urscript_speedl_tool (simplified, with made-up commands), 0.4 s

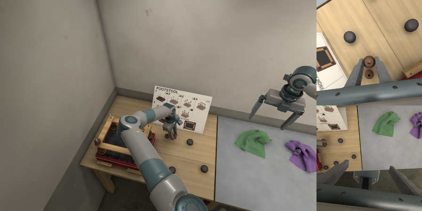R 516 660 472, 0 100 0, 91 0 -42, 128. L 138 1090 638, 21 97 -15, -59 0 -81, 35. Base. Camera 1176, 2 76 64, 100 -3 0

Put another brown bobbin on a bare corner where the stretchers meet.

right: speedl(in_tool([0.000, 0.000, 0.000, 0.00, 0.00, 0.00]), a=5)
right: rq_move(0)
left: speedl(in_tool([-0.056, 0.099, -0.200, 0.00, 0.00, 0.00]), a=5)
left: rq_move(205)
set_base([0.000, 0.000, 0.000])
